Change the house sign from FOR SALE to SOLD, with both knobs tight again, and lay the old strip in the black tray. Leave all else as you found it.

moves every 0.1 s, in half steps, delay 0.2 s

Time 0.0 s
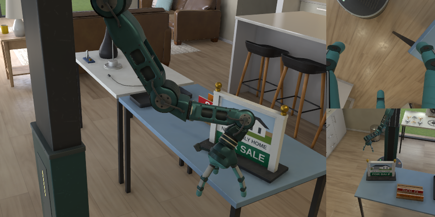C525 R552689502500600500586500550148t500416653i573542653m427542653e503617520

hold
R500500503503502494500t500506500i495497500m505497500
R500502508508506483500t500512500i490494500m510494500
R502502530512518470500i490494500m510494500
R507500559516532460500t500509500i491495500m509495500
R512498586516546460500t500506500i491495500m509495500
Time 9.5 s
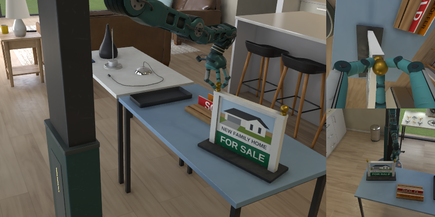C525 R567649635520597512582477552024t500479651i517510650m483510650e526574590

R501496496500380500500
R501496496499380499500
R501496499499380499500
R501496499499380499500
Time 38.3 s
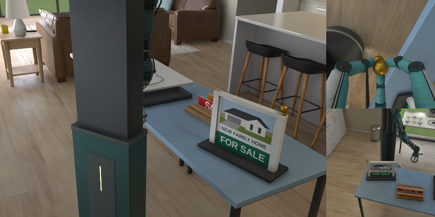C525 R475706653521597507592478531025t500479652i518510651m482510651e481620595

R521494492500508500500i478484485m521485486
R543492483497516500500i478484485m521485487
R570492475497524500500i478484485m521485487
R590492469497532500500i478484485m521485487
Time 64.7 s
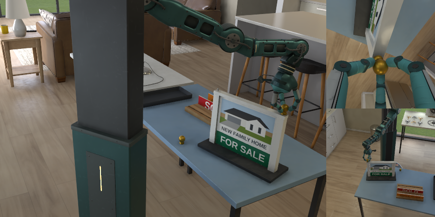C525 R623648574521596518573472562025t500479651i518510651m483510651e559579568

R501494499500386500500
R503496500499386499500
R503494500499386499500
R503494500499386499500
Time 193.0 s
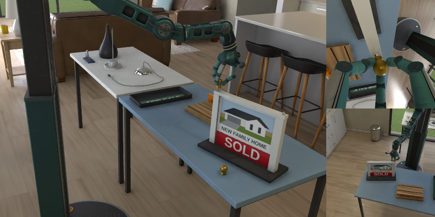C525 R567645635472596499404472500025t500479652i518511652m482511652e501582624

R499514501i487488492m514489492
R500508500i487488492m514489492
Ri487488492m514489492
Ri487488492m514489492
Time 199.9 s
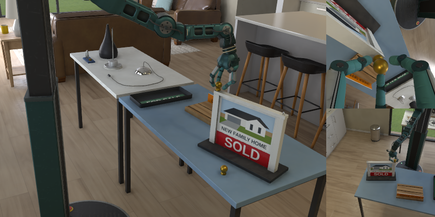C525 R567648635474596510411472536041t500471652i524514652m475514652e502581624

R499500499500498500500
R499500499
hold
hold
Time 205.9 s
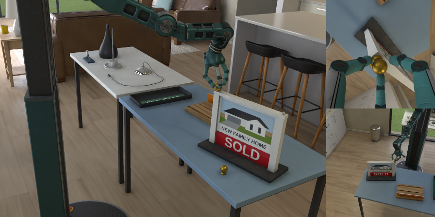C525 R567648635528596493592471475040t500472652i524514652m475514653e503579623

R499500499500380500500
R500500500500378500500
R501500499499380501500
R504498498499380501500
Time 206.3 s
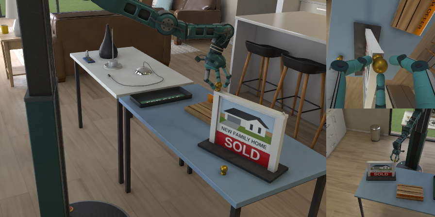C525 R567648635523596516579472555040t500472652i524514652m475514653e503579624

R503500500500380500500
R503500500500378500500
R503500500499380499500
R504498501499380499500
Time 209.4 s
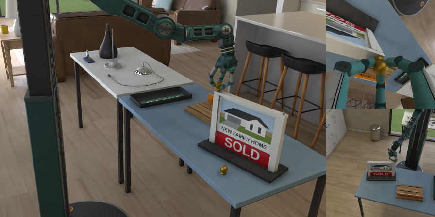C525 R567648635487596525454472584025t500479651i518511651m482510651e502581624

R496498502500620500500
R496496502499620501500
R497496503500618500500
R499498504500618500500
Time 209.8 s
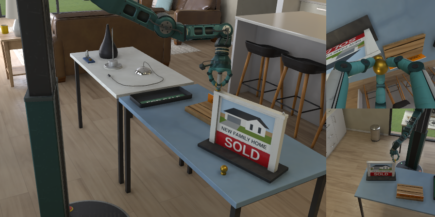C525 R567648635511596526535472589025t500479651i518510651m482510651e502580624

R499496504501620501500
R499496504503620500500
R500498506501618499500
R502496504500618500500
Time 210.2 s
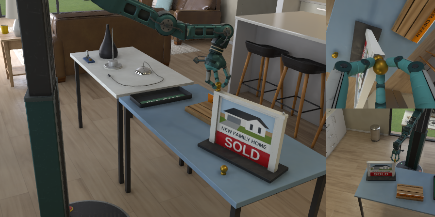C525 R567648635526596508591472530025t500479651i518510651m482510651e503579624

R502496504500620500500
R504498504501620499500
R504498504501620499500
R504496501501620499500
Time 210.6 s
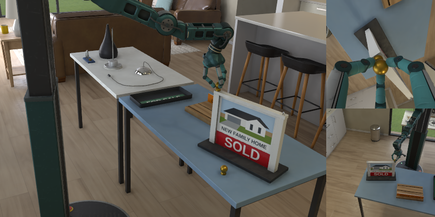C525 R567648635524596485582472451025t500479651i518510651m482510651e503579624

R504496501501618499500
R506498500501618499500
R506496500501618499500
R504496498501618499500
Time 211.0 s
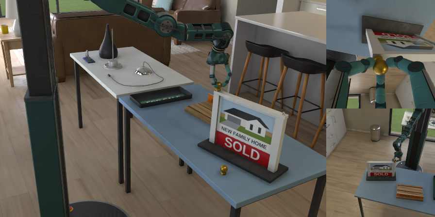C525 R567648635504596472515472405025t500479651i518510651m482510651e502581623

R504498498500620500500
R504496498500612500500
R503496500500570497500
R501496501500526497500
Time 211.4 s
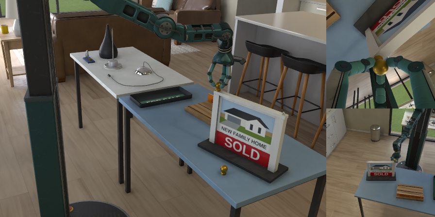C525 R567648635481596479438472427025t500479651i518510651m482510651e502581623

hold
R501496501500500500500
hold
R500500500
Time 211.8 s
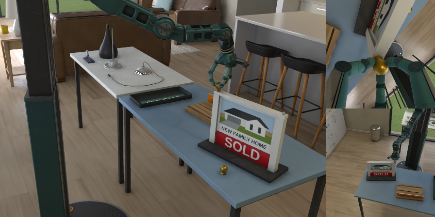C525 R567648635478596484423473442025t500479651i518510651m482510651e501582623

hold
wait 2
R500498500t500517492i479487487m521487487
R500496500500496500500t500507497i491494496m509494496
R500496500500492500500t500499500i500500501m500500501
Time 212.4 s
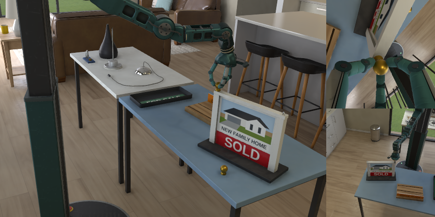C525 R567649635478596484423473442025t500479651i518510651m482510651e501583623

R500498500499480501500t500499500i501500500m499500500
R499498501499444501500t500499499i501501499m499501499
R494500503499406501500t500498500i502501499m499500499
R494500503500390500500t500497499i503501499m498501499
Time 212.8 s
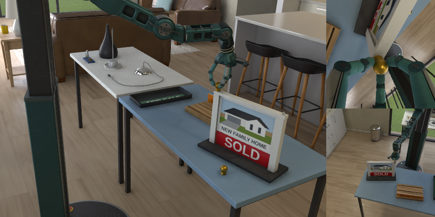C525 R567648635480596481430472434030t500477652i520511652m480512653e502582623

R494502500501386501500t500497500
R494500500501386501500t500499500
R496500499500386500500m499501500
R496500499500386500500t500499501i502501501m498501501
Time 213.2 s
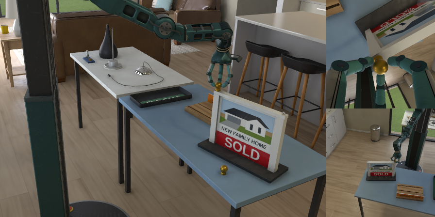C525 R567648635500596472498472404035t500474651i522513651m478513651e502581623

R496500499499386501500t500498501
R497500497499386501500i502501501m498501501
R497500497499386501500
R497500497500386500500t500499500
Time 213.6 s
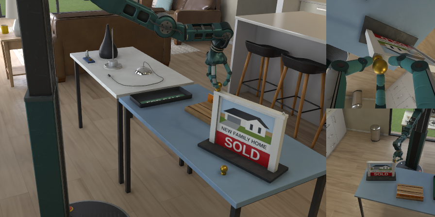C525 R567648635521596481569472434038t500473652i524514652m476514652e503580623

R499498499500386500500
R500500497499388501500
R501500499499386501500
R501500499500386500500
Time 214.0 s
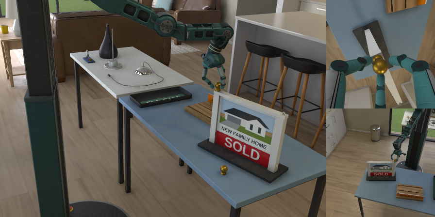C525 R567648635528596502596472507040t500472652i524514652m476514652e503579624

R501500499500386500500
R501500499499386501500
R501498499499386501500
R503498500500386500500
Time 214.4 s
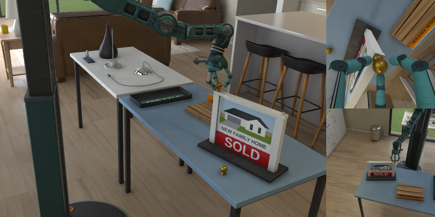C525 R567648635518596522559472575040t500471652i524514652m475514652e503579624

R503500500500386500500
R504500501499386499500
R503500503499388499500
R503502503500386500500
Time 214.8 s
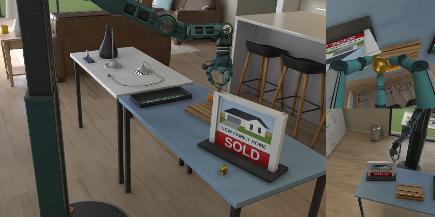C525 R567648635495596527484472595040t500471652i524514652m475514652e502580624

R503502503500394500500
R503500500500434500500
R501500499501474499500
R500498500501496499500
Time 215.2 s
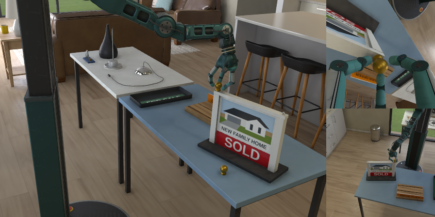C525 R567648635478596516422473557040t500471652i524514652m475514652e502581624

R499500499
Rt500502500i498499500m502499500
Rt500504500i497498500m504497500
hold
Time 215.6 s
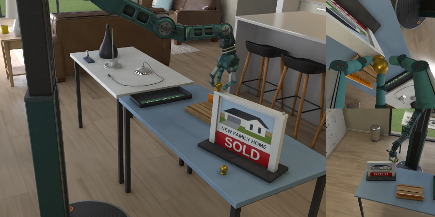C525 R567648635477596515420473553040t500472652i524514652m476514653e501582624

R500502500500502500500t500504500i496498500m504497500
R500500500500506500500t500504500i496498500m504497500
R499500499500516500500t500504500m504498500
R499500499500530500500t500501500i499500500m501499499
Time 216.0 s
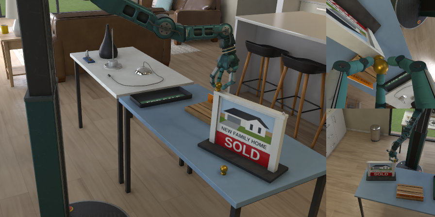C525 R567648635477596516421473554031t500476652i521512652m480512653e501582624

R497500500500560500500t500513494i484491491m517490490
R496500499500592500500t500524487i470483480m531482479
R496500499500608500500t500529483i466480474m535480473
R496498499500610500500m534480474
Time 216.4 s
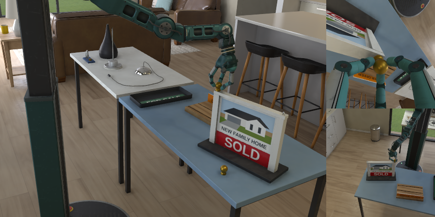C525 R567648635486596524450473582026t500478652i519511651m482510652e501582624

R494496500500612500500i466480475
R494496500500610500500t500528483i466480474m535480473
R496496502501610501500
R496496502501610501500
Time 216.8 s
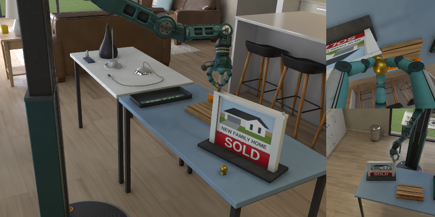C525 R567649635508596526525472593025t500479651i518510651m482510651e502581624

R497496503500610500500
R496496504500610500500t500529483i465480473m535480472
R499496504501612501500
R499496504501610501500
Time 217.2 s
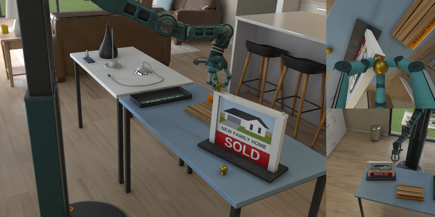C525 R567649635525596513584472546025t500479651i518510651m482510651e503580624

R500496506500610500500
R500496506500612500500
R502496504501612499500
R502496504501610499500
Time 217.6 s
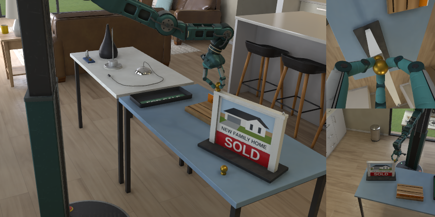C525 R567649635526596491591472471025t500479651i518510651m482510651e503578624

R504496504501610499500
R504496504501608499500
R503496503501588499500
R503496503501566499500
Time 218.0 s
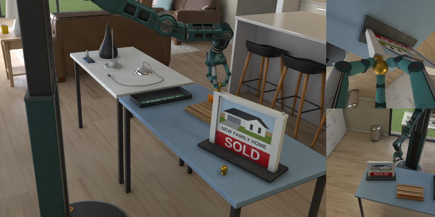C525 R567649635512596474542472414025t500479651i518510651m482510651e503580623

R503496503501556499500
R503496503501554499500
R503496503500554500500
R504496501500552500500
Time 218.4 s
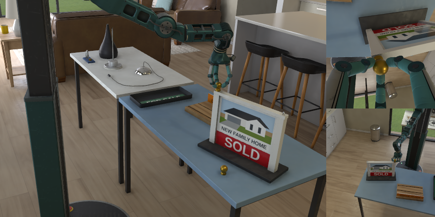C525 R567649635500596472500472404025t500479651i518511651m482510651e502581623

R504496501499554499500
R503496500500554497500
R503496500500554497500
R503496500499552499500
